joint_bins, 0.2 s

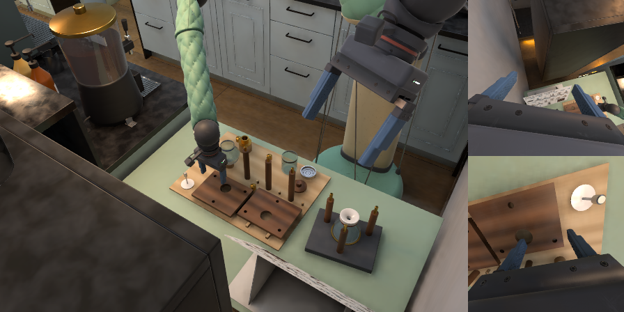R joints 80 34 -118 78 -93 55 -133, 847 -250 70, 0 0 -100, 1 -100 0, 81. L joints 124 -12 134 51 71 62 123, 1131 295 773, 56 -20 -81, -40 -91 -6, 110. Torso joints 901. Camera 1534 449 1164, -53 -46 -72, -60 80 -7

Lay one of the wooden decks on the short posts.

127 127 128 126 128 127 127 188 128 128 128 128 128 128 128 255 128
